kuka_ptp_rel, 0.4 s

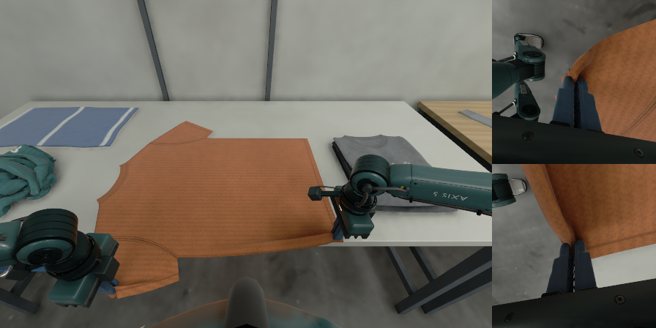R joints 77 55 -99 113 -104 75 -30, 398 -230 846, 0 1 -100, 100 0 0, 4. L joints 69 78 -98 138 64 -75 -28, 274 284 849, 1 1 -100, 100 -2 1, 3. Torso joints 404. Base. Head 0 42. Camera 113 0 1339, 74 0 -67, 0 -100 0

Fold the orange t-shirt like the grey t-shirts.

R: PTP_REL {A1 -0.63, A2 2.23, A3 -0.35, A4 4.68, A5 -1.70, A6 0.20, A7 2.66}
R: GRIP(1.1)
L: PTP_REL {A1 -1.57, A2 2.64, A3 -0.76, A4 3.87, A5 -2.64, A6 0.26, A7 1.67}
L: GRIP(1.0)
